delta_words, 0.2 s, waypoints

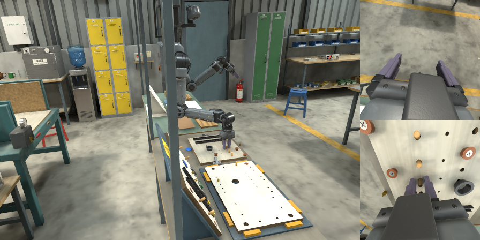R 289 790 1442, 0 100 1, -95 0 -32, 25. L 506 465 2239, 67 72 18, 18 7 -98, 94. Base. Camera 821, -1 37 93, 100 4 0

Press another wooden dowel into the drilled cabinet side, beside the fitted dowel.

R right 0 tipaway 0 close 25 L right 0 B500500500
